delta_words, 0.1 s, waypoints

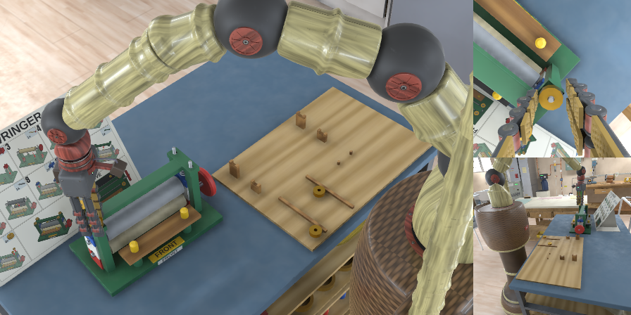R -333 1061 870, 0 100 1, -9 1 -100, 35. Base. Camera 2110, -3 71 70, 100 4 0

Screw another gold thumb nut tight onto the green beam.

R up 1 ccw 41 B500500500
